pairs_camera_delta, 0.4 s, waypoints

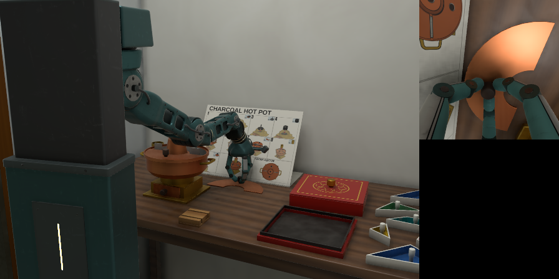R 118 148 1631, 0 97 23, -71 17 -69, 19, tips 0 -18 153, 14 8 153, -16 9 153. Base. Camera 542, 0 -97 -23

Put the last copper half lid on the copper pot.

position x=+0 y=-12 z=-3 rotation rx=-0.3 ry=+0.0 rz=+0.0 grip=-18 thumb thumb_x=+0 thumb_y=+19 thumb_z=-9 index index_x=-21 index_y=-13 index_z=-14 middle middle_x=+23 middle_y=-13 middle_z=-14 | base forward=+0 left=+0 turn_left=+0.0
